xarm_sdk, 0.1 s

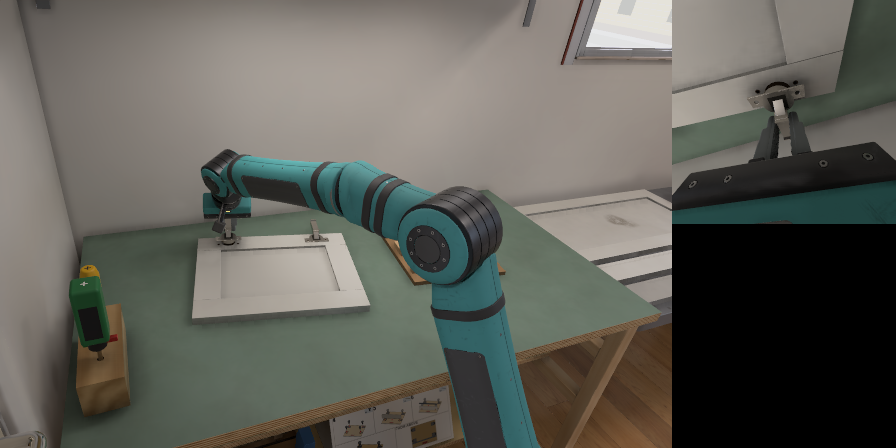R 918 255 875, 46 -12 -88, 26 96 1, 15. Base. Camera -115 524 1512, 75 -43 -50, -45 -89 8
arm.set_servo_cartesian([917.7, 254.6, 874.6, 179.6, 28.3, 164.5])
arm.set_gripper_position(118)
base.move(0.0, 0.0, 0.0)

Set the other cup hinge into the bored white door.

arm.set_servo_cartesian([917.3, 254.8, 867.9, 179.6, 28.3, 164.5])
arm.set_gripper_position(2)
base.move(0.0, -0.1, 0.0)
